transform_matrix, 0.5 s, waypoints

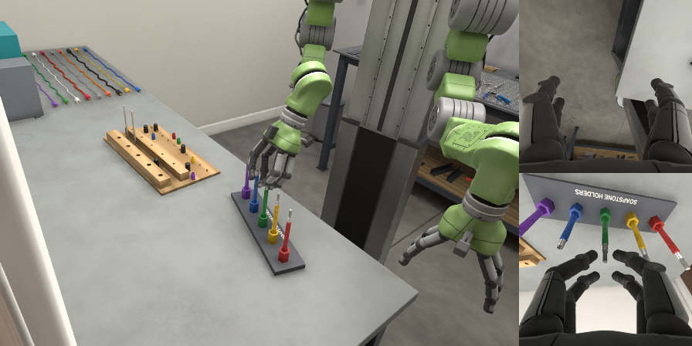R 450 -61 165, 40 -13 -91, 30 95 0, 21, tips 19 -18 147, 18 18 147, -18 17 146, -18 -17 147. L 452 377 176, 0 0 -100, 0 -100 0, 126, tips 18 74 147, 18 -74 147, -18 -74 147, -18 74 147. Base. Camera 1054 394 670, -67 -51 -54, -65 76 8
right matrix: -0.866 0.300 0.400 0.450 0.271 0.954 -0.129 -0.061 -0.420 -0.003 -0.907 0.165; gripper: 0.021; thumb: 0.019 -0.018 0.147; index: 0.018 0.018 0.147; middle: -0.018 0.017 0.146; ring: -0.018 -0.017 0.147
left matrix: 1.000 0.000 -0.002 0.452 0.000 -1.000 0.000 0.377 -0.002 0.000 -1.000 0.176; gripper: 0.126; thumb: 0.018 0.074 0.147; index: 0.018 -0.074 0.147; middle: -0.018 -0.074 0.147; ring: -0.018 0.074 0.147
base: 0.000 0.000 0.000

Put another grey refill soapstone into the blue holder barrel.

right matrix: -0.880 0.312 0.359 0.450 0.288 0.950 -0.118 -0.082 -0.378 -0.001 -0.926 0.206; gripper: 0.019; thumb: 0.019 -0.017 0.147; ring: -0.018 -0.018 0.147
left matrix: 1.000 0.000 -0.001 0.452 0.000 -1.000 0.000 0.377 -0.001 0.000 -1.000 0.176
